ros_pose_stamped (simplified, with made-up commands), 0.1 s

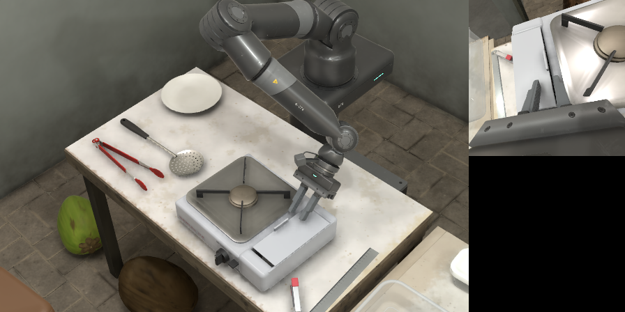R 320 -436 101, -3 -68 -73, -100 5 -1, 28. Camera 1117 -1360 1515, -53 47 -70, 70 71 -5
pose: {position: {x: 0.3198, y: -0.4364, z: 0.1014}, orientation: {x: 0.642, y: -0.673, z: 0.256, w: 0.263}}
gripper: {position: 0.0276}

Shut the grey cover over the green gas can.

pose: {position: {x: 0.3198, y: -0.4390, z: 0.1133}, orientation: {x: 0.643, y: -0.673, z: 0.253, w: 0.263}}
gripper: {position: 0.0000}
